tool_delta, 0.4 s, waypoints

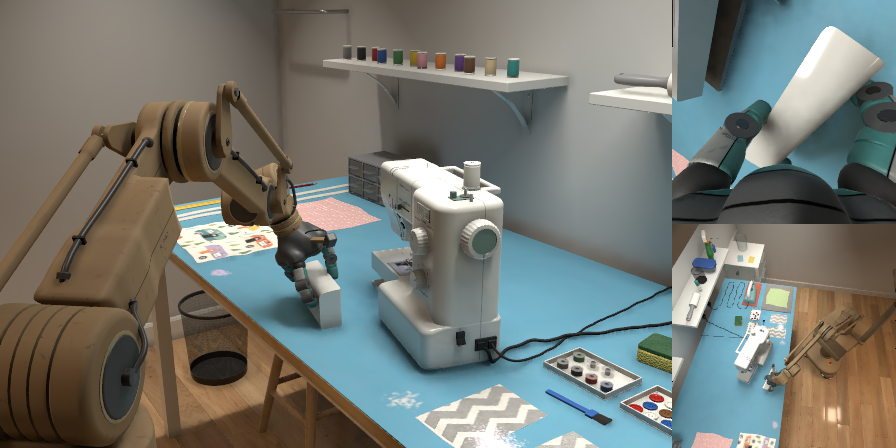R -45 529 1294, 43 89 13, -85 45 -27, 99, tips 0 -26 125, 66 38 117, -67 39 117. Camera 600, -1 31 95, 100 2 0

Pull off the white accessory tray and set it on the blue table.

R500497495502500500515t500489494i506503501m495503501
